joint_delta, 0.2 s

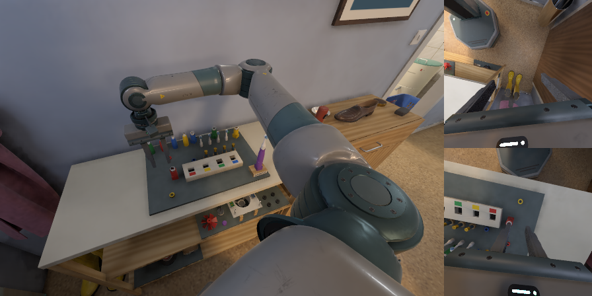R joints 91 40 -88 112 -89 91 -88, 557 -179 138, 0 0 -100, 35 94 0, 40. L joints -17 118 17 113 114 -78 29, 471 480 256, 0 0 -100, 0 100 0, 128. Torso joints 709. Base. Head -44 44. Camera 114 -56 598, 51 -50 -70, -70 -72 0

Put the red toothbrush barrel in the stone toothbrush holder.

R468534487506466478502500 L499500500500500500500500 B500500500
